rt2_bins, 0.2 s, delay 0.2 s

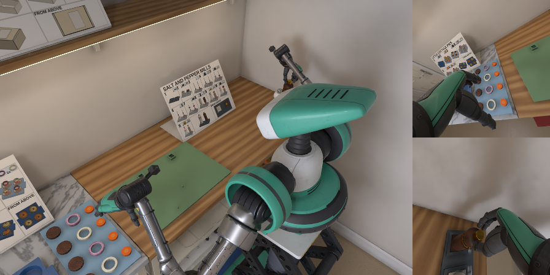R 446 -684 185, -1 0 -100, -34 -94 0, 34, tips 15 22 124, 24 70 125, 6 71 125, -10 40 61, -22 39 57. L 342 480 239, 0 0 -100, -96 -26 0, 96, tips 15 12 123, 21 -106 124, 4 -106 125, -13 -107 122, -28 -104 102. Base. Camera -231 702 1037, 52 -55 -65, -73 -69 0

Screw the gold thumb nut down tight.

0 128 128 128 129 127 180 164 128 128 128 128 128 128 128 128 128 128 128 129 128 128 128 128 128 128 128 128 128 0 128 128 128 128 128 128 128 128 128 128 128 128 128 128 128 128 128 128
